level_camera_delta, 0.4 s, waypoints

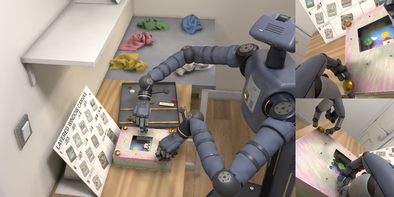R -33 1079 1248, -5 96 -27, -14 -27 -95, 2, tips 15 39 124, 24 56 125, 6 56 126, -10 40 66, -21 39 60. L 68 1080 1073, 0 100 0, 97 0 25, 32, tips 15 -23 125, 24 -70 125, 6 -70 125, -10 -40 66, -21 -40 59. Base. Camera 1165, -1 59 81, 100 2 0

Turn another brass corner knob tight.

R500515502501500499521t498480503i500500500m500500500r500500500l500500500 L498501500500500500491t500494500i500504500m500504500r500500500l500500500
